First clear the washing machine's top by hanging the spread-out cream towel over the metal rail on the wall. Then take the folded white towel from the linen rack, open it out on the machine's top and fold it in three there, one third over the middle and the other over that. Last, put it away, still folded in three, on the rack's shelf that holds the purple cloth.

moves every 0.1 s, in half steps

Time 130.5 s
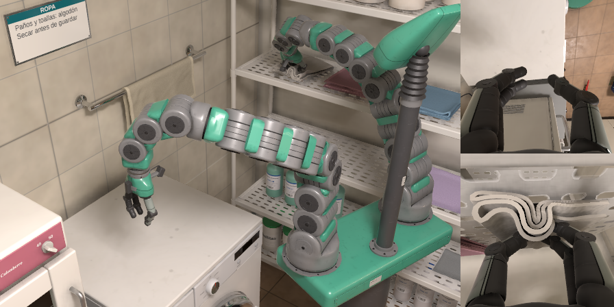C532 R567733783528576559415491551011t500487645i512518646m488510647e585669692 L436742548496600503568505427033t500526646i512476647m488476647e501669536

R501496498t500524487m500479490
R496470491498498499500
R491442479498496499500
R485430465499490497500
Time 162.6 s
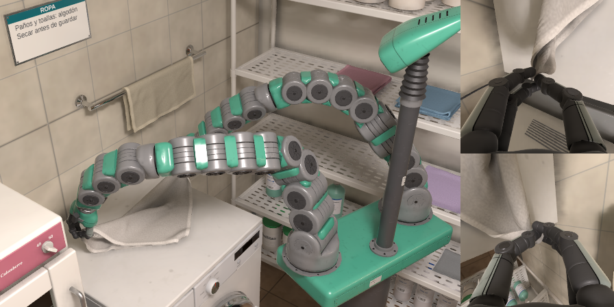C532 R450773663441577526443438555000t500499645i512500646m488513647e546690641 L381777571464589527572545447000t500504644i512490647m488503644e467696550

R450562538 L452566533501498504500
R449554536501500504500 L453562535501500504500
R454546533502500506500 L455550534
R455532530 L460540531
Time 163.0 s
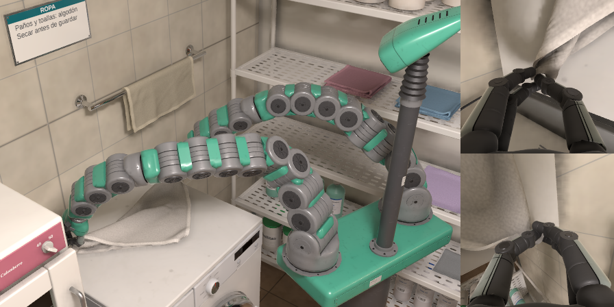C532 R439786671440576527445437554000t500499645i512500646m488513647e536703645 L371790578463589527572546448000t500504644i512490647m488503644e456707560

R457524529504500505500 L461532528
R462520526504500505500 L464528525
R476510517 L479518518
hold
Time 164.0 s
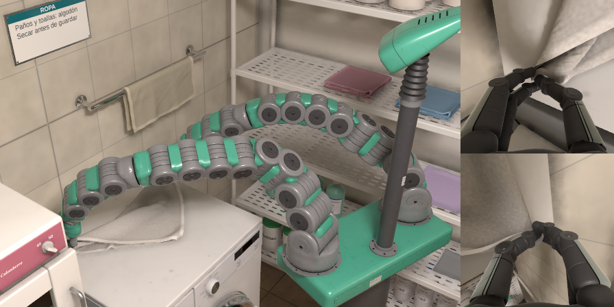C532 R431790677438573529447434553000t500499645i512500646m488513647e531711648 L364796583462588527572547448000t500504644i512490647m488503644e450713568

L500500500t500487492i500514493m500505496
Lt500506499i500499498m500488501
Lt500519501i500487500m500477502
Lt500519501i500484500
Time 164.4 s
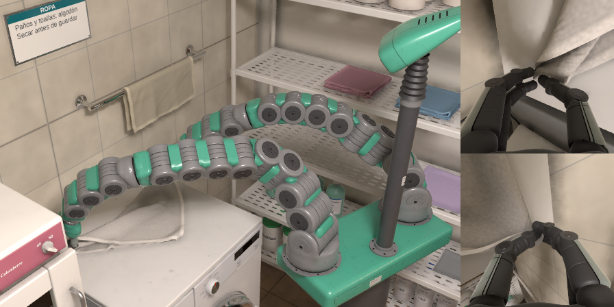C532 R431790677438573529447434553000t500499645i512500646m488513647e531711648 L364796583462588527572547448010t500514645i512484646m488489646e450713568

Lt500519502i500485501m500481502
Lt500509501i500493500
Li500498500
Lm500498500
hold
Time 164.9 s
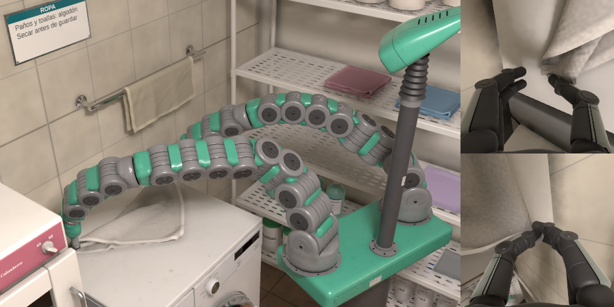C532 R431790677438573529447434553000t500499645i512500646m488513647e531711648 L364796583462588527572547448035t500527646i512474647m488475647e450713568

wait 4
L499500503
hold
L500500500
hold
L502496499t500499500i500501500m500501500
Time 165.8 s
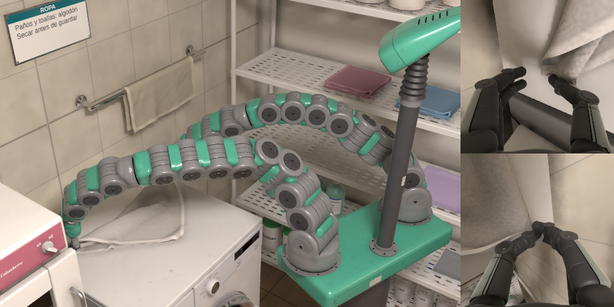C532 R431790677438573529447434553000t500499645i512500646m488513647e531711648 L364796584462588527572547448035t500527646i512475647m488475647e450713569

L510472492
L521444487
L531434485
L540438486499500496500
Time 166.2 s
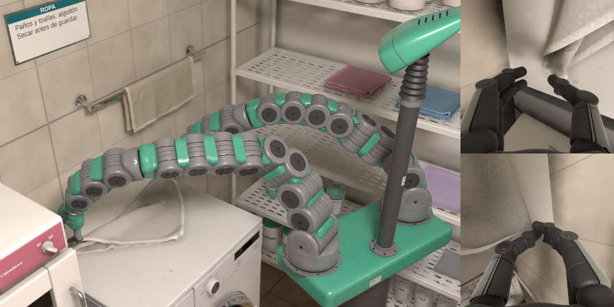C532 R431790677438573529446434553000t500499645i512500646m488513647e531711648 L369785581462588527572547448033t500526646i512475647m488476647e455706564

L564462491495500491500
L587478496492500488500
L606492502490502482500
R500498500 L615498503489502480500
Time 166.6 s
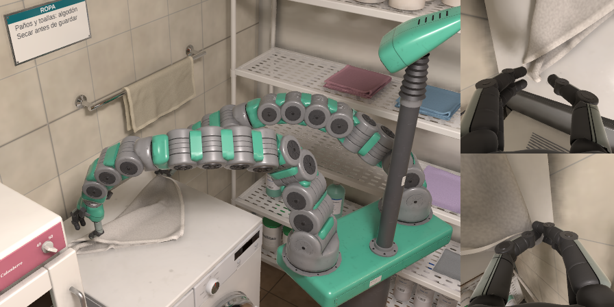C532 R431790677438573529446434553000t500499645i512500646m488513647e531711648 L388780580470593521575537445033t500526646i512475647m488476647e466694556

L620498504487500481500
L619500502488500479500
L619498502488500479500
L619500502488500479500
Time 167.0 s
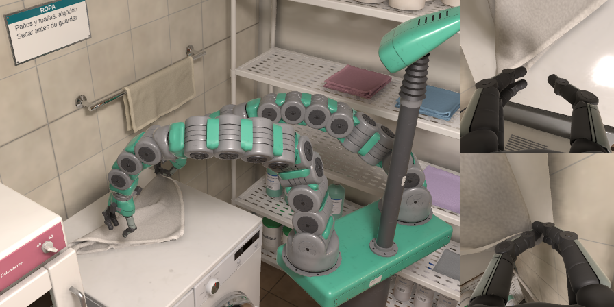C532 R431790677438573529446434553000t500499645i512500646m488513647e531711648 L414780581482598512579522443033t500526646i512475647m488476647e478683554

L619498502488500479500
L620500504488502479500
L621500503488500479500
L620498504487500479500
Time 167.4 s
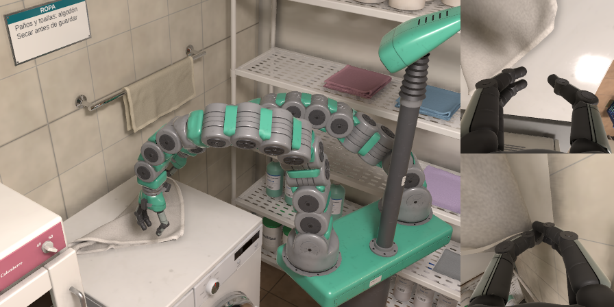C532 R431790677438573529446434553000t500499645i512500646m488513647e531711648 L440780581494600503581506442033t500526646i512475647m488476647e490675556

L584500503490500484500
L534498501497500491500
hold
hold
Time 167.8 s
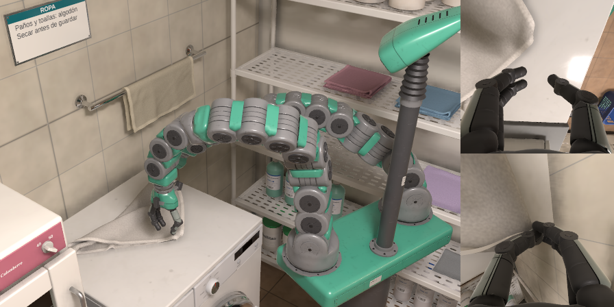C532 R431790677438573529447434553000t500499645i512500646m488513647e531711648 L448780581500600500581500441033t500526646i512475647m488476647e494673557

hold
hold
L510522528501500502500
L519544557503500503500
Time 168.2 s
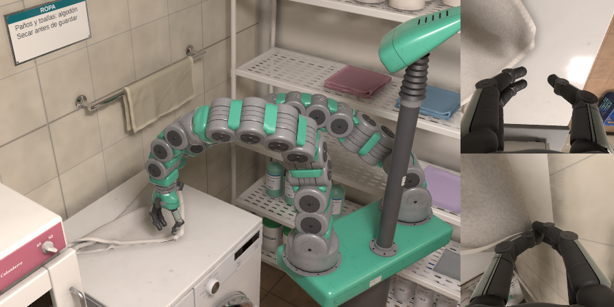C532 R431790677438573529447434553000t500499645i512500646m488513647e531711647 L449783585499600500581501441033t500526646i512475647m488476647e493673559

L523552568503500503500
L520550565503500503500
L515546550504500505500
L513542532
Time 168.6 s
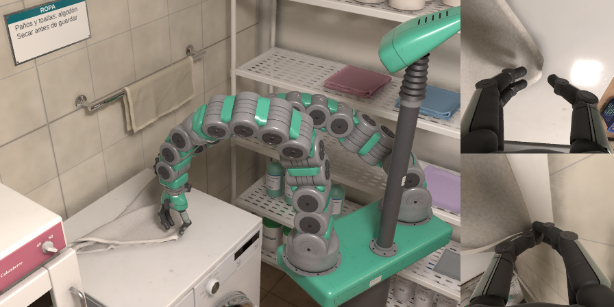C532 R431790677438573529447434553000t500499645i512500646m488513647e531711647 L453793597497600502581504441033t500526646i512475647m488476647e491677570

L505536515
L499532504
L498530501
L500526500
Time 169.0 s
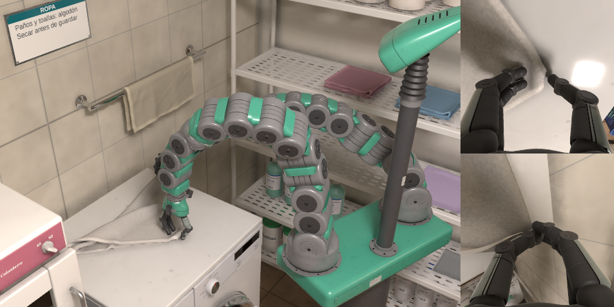C532 R431790677438573529447434553000t500499645i512500646m488513647e531711648 L453800599497600502581504441033t500526646i512475647m488476647e488680573

L502516499
Lm500499500
hold
Lm500499501
Lt500497500i500503500m500501501
Lt500494500i500505500m500503501
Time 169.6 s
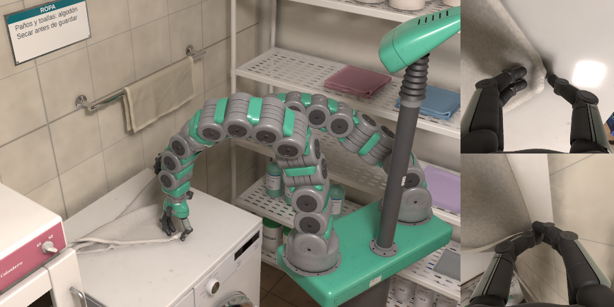C532 R431790677438573529447434553000t500499645i512500646m488513647e531711648 L453801599496600503581505441032t500525646i512476647m488476646e487681574

L502504499
Lt500494500i500505500m500504501
Lt500494500i500505500
Lt500494500i500505500m500504501
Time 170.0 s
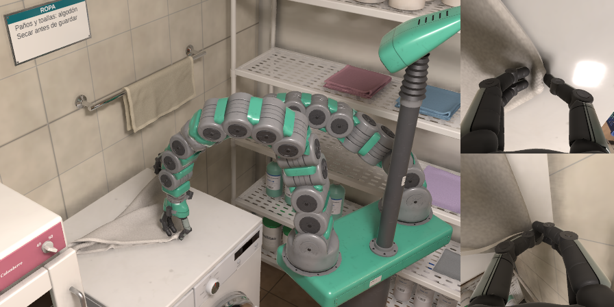C532 R431790677438573529447434553000t500499645i512500646m488513647e531711648 L453801599496600503581505441021t500518646i512480647m488478646e487681574

Lt500494500i500506500m500505500
Lt500494500i500506500
Lt500494499i500506499m500505500
Lt500494500i500506500
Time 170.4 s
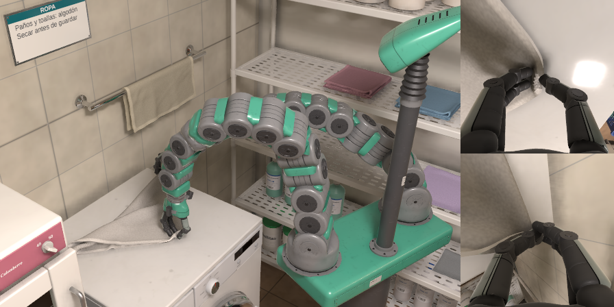C532 R431790677438573529447434553000t500499645i512500646m488513647e531711648 L453801599496600503581505441009t500510646i512485647m488482646e487681574

Lt500495500i500506500m500504501
Lt500495500i500506500m500504501
Lt500495500i500507499
Lt500495500i500505499m500505500
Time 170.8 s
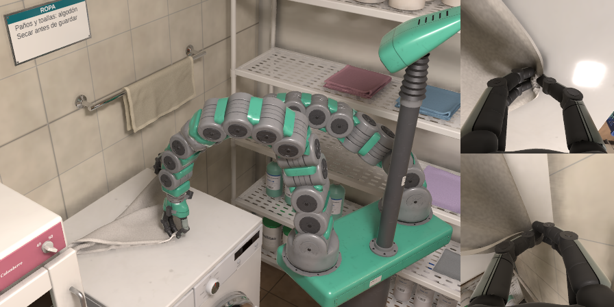C532 R431790677438573529447434553000t500499645i512500646m488513647e531711648 L453800599496600503581505441002t500506646i512488648m488485647e487681574

Lt500493497i500507497m500504499
Lt500484491i500515493m500512495
Lt500476485i500522490m500519492
Lt500476485i500523490m500519492
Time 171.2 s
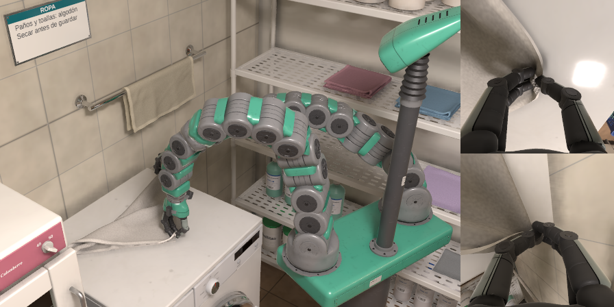C532 R431790677438573529447434553000t500499645i512500646m488513647e531711648 L453801599496600503581505441000t500503645i512489647m488488646e487681574

Li500523490
hold
L497492499
L492470496
L486452496
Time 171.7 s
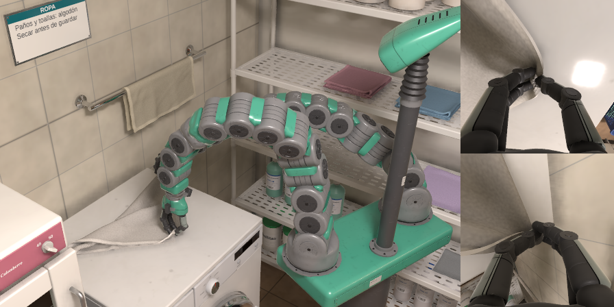C532 R431790677438573529447434553000t500499645i512500646m488513647e531711648 L452796598496600503581504441000t500503645i512490647m488488646e488680573

L484442497
L483442499
L485446499
L487458498
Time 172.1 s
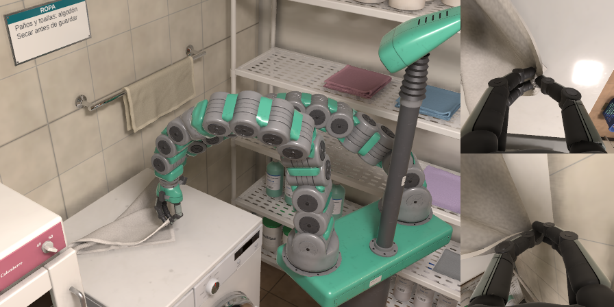C532 R431790677438573529447434553000t500499645i512500646m488513647e531711648 L449784598496600503581504441000t500503645i512490647m488488646e491674569

L493478498
hold
hold
hold
R505460490503502503500 L472466493505500509500
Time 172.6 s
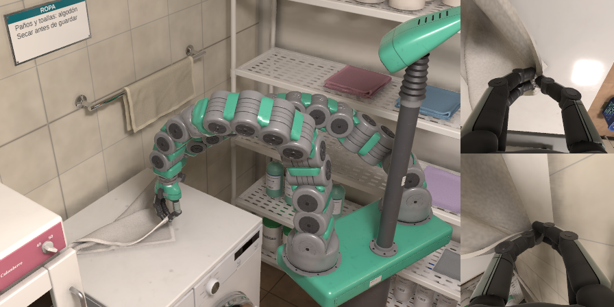C532 R431790677438573529447434553000t500499645i512500646m488513647e531711648 L448783598496600502581504441000t500503645i512490647m488488646e492673569

R509420482507502508500 L442432484511500515500
R512402479508502510500 L430418481515500518500
R512406479508502510500 L430418481513500519500
R514408478507502508500 L430418481513500519500
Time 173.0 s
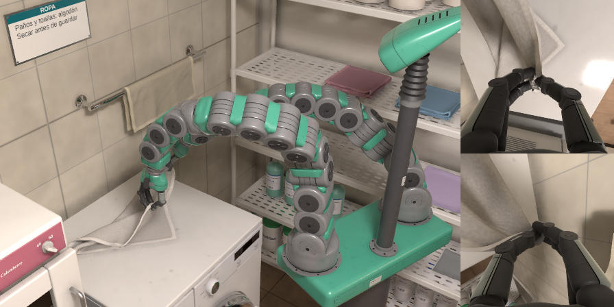C532 R434771673434567533452428550000t500499645i512500646m488513647e537699642 L434767594485598512579519442000t500503645i512489647m488488646e495669560

R513408481507502508500 L430420481513500521500
R512402479506502511500 L430420481513500521500
R511404482506504511500 L430420481513498519500
R508406480508504510500 L433420483513498519500
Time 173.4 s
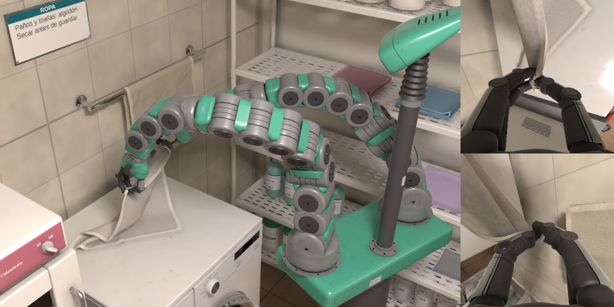C532 R436750668430560538459422547000t500499645i512500646m488513647e545688635 L419749591471593521576536445000t500503645i512489647m488488646e496667553

R507404483508502512500 L437418488513500521500
R506404485510502511500 L440414491514500523500
R502406489510504511500 L444410496514500523500
R498406488511504513500 L451408500514500523500
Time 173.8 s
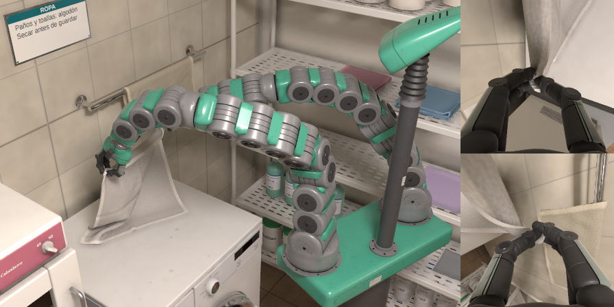C532 R437729665425551543467416542000t500499645i512500646m488513647e551680629 L406730589458585531569552450000t500503645i512489648m488488646e495666549

R497406491511504515500 L454404501516498522500
R497404492511504515500e514476487 L455402505516500522500
R497402492511504513500e513476489 L454400503514500523500
R497402492511504515500 L455404505514500523500
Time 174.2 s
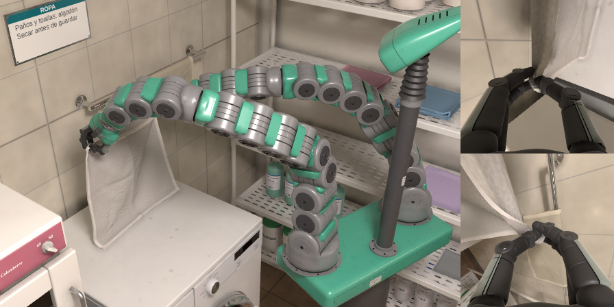C532 R436708663422540548477410537000t500499645i512500646m488513647e554676625 L396708590446574540560567456000t500503645i512489648m488488646e495663549

R498402494511502515500 L454402503517498524500
R496404495511502515500 L455402505517498524500
R498408494511504515500 L457410504513498521500
R499444498 L473444501509498514500
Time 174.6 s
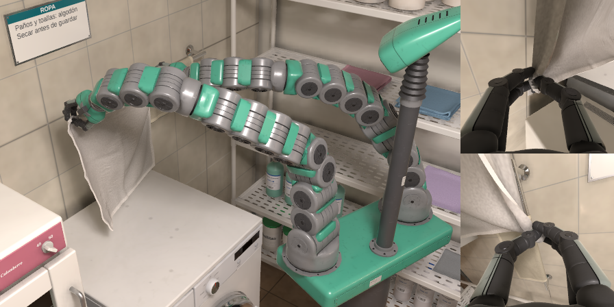C532 R435687660419527552487405530000t500499645i512500646m488513647e555673622 L386687591436560547549580465000t500503645i512489648m488488646e492662552

R501482504 L489480499
hold
hold
hold
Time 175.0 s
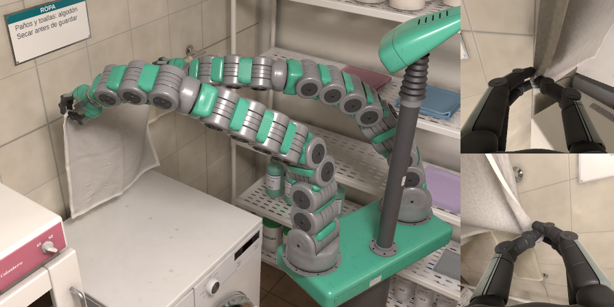C532 R435685660419526553489405529000t500499645i512500646m488513647e555673622 L385685592434558548547582466000t500503645i512489648m488488646e492662553

R502500506
hold
R493504517501500502500 L489506506501500502500
R476514536503500503500 L472514522501500504500
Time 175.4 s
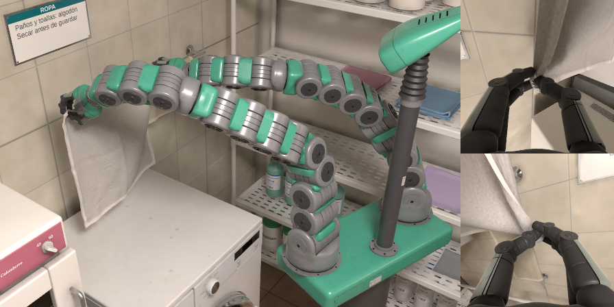C532 R435685661419525553489405529000t500499645i512500646m488513647e554673622 L384685592434557549546582466000t500502645i512489648m488488646e491663553

R464522550506502504500 L460522537504498505500
R460528556506502504500 L455526543504498507500
R462530557504502505500 L455526543504498507500
R464526557504502507500 L457526542504498505500
